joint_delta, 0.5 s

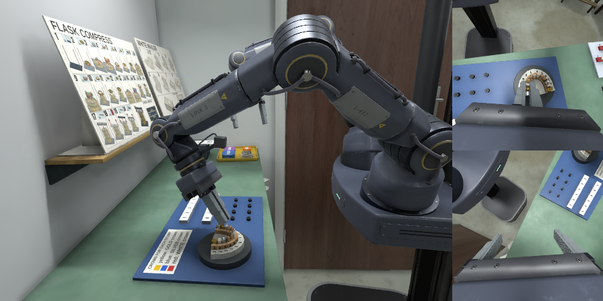R joints -14 30 0 83 -1 80 67, 457 -96 212, -22 26 -94, 77 64 0, 110. L joints 20 50 22 72 -41 97 9, 463 319 74, -52 12 -85, 11 99 8, 7. Torso joints 473. Camera 325 804 368, 24 -93 -27, -97 -23 -5

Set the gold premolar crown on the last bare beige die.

L501504498501498494501493
